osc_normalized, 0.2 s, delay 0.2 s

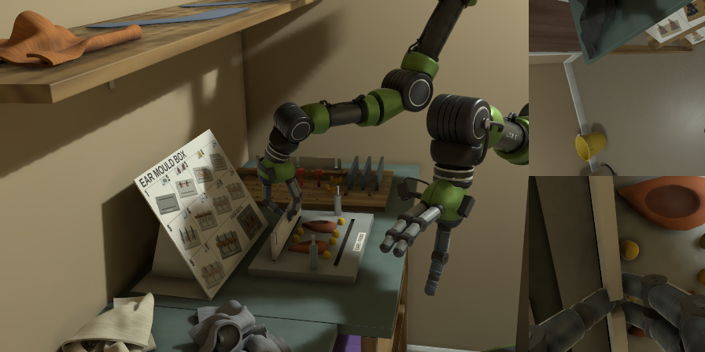R 645 -146 84, -18 9 -98, -81 56 20, 1, tips 0 -10 144, 12 8 146, -12 8 146. L 683 498 233, 66 30 -69, -63 -29 -72, 126, tips 0 75 145, 12 -74 147, -12 -74 147. Base. Camera 1176 1286 690, -30 -90 -31, -94 33 -5

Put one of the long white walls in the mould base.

[0.007, 0.012, -0.008, 0.013, 0.001, 0.000, 1.00, 0.000, 0.000, 0.000, 0.000, 0.000, 0.000, 0.000, 0.000, 0.000, 0.000, 0.000, 0.000, 0.000, 0.000, 0.000, -1.00, 0.000, 0.000, 0.000, 0.000, 0.000, 0.000, 0.000, 0.000, 0.000, 0.000, 0.000, 0.000]
